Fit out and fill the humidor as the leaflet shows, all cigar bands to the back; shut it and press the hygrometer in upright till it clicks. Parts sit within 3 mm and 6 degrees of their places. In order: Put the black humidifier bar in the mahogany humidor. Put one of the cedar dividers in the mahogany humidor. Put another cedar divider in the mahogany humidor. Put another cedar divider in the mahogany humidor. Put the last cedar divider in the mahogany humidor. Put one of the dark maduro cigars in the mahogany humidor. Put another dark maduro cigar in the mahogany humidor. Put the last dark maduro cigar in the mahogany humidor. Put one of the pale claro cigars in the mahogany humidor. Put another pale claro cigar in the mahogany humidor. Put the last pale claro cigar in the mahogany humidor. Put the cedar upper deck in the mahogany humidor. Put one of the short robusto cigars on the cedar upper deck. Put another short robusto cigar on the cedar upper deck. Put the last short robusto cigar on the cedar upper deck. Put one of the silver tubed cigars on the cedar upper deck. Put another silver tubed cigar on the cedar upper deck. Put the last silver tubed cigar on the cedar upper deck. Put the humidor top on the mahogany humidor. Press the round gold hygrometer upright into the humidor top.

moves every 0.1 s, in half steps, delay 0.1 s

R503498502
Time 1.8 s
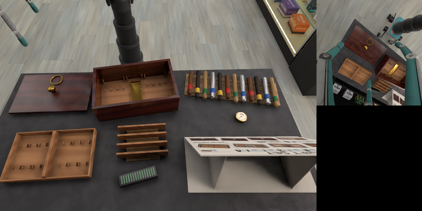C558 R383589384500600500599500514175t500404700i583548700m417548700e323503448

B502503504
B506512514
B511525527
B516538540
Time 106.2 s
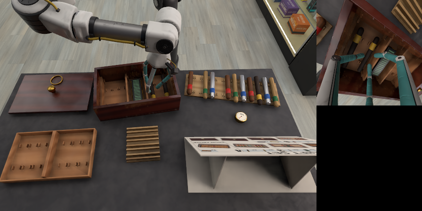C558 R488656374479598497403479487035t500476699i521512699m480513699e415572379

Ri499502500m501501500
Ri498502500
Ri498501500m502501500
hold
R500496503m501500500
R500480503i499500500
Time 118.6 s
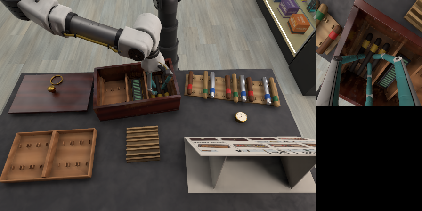C558 R494660375509600501402509485026t500479699i515510699m484510698e402567388

R502426504499502502500i502501500
R505402503500506503500i503501500m498501500
R519386504499510504500t500499500m498501501
R540392509499514504500i502500501m498501501e529492472
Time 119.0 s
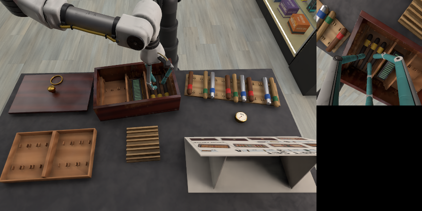C558 R494646375508600501401508488029t500479699i518511699m483511699e402564388

R576420514499516504500m498500501e568514445
R605454517501518506500
R624486521501518506500
R632502521501516506500
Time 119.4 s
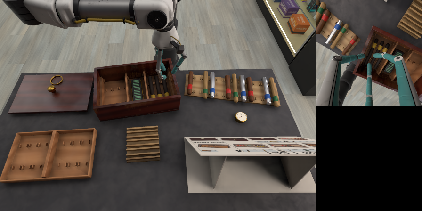C558 R506636376506600500400506497031t500478699i519511700m481511700e411566380

R633508522499516504500
R632510521499514504500
R629516521499516504500
R623526520499516504500
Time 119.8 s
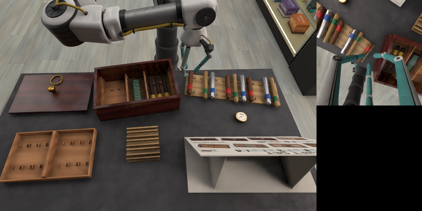C558 R528638379503600500400503506031t500478699i519511700m481511700e436575369

R598552517498516503500
R570576512499512502500
R536582508499510502500
R515566506
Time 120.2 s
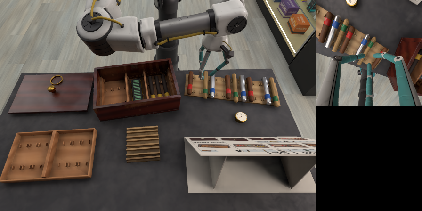C558 R544649382500600500401500515031t500478699i519511700m481511700e457584366

R504538505
hold
hold
hold
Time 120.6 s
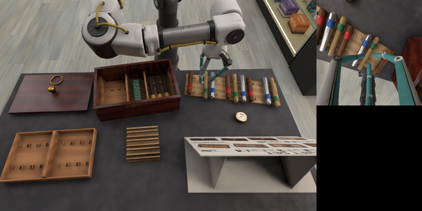C558 R545654382500600500401500516031t500478699i519511700m481511700e458586367

R502504501
R502510501
R502524501
R500532503
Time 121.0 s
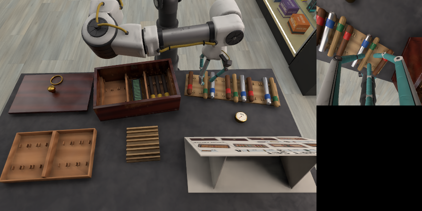C558 R545655382500600500401500516031t500478699i519511700m481511700e457586367

R500538503
R502536504
R500528503
R500518503
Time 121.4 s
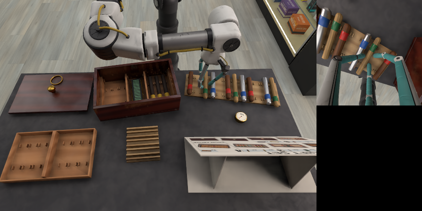C558 R545661382500600500401500516030t500480699i519511700m481511700e457589368

hold
Rt500497501
hold
Rt500503501i496497500m505497500
Rt500502499i494497498m506497498
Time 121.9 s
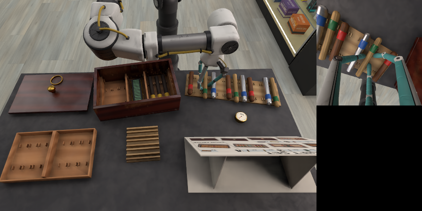C558 R545663382500600500401500516030t500480699i519511700m481511700e457590369

Rt500503499i494496498m506497498
Rt500504499i495497499m505497499
Ri498497500m502497500
Rt500504499
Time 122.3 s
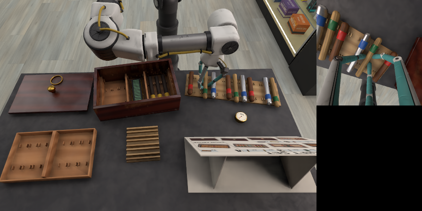C558 R545663382500600500401500516021t500481699i514509698m486509698e457590369

Rt500504499m500497499
hold
hold
R500482503i497498499m502498499
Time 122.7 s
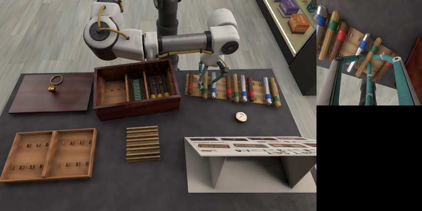C558 R545663382500600500401500516021t500482699i514509699m486509699e457590369

R500460503
R503426502500498503500
R502400501501496506500
R497380500500492510500
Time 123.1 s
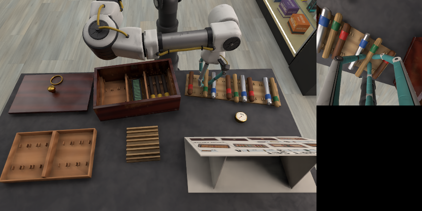C558 R545658382500600500401500516021t500482699i513509699m486509698e457588368

R483376500501490513500i499496499e516424474
R453394497501490516500e487416476
R421420491501490516500e453414484
R393454486501490516500e417428496
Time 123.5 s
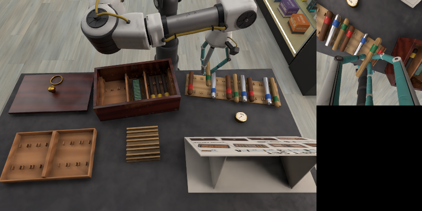C558 R542639381494600500401494511020t500482699i513508699m487509698e460577364

R377478485502490514500e401448509
R372494484502490514500
R372500484501490513500
R374500485501490513500
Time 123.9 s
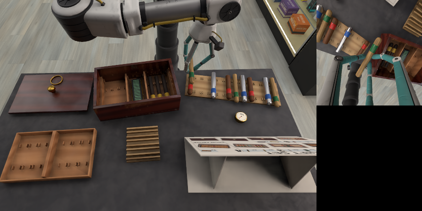C558 R520633378485599500401485504020t500482699i513508699m487509698e441566365

R374500485501492513500
R373502487501492513500
R374502485500492514500
R372502484500490514500i498498499m501497500
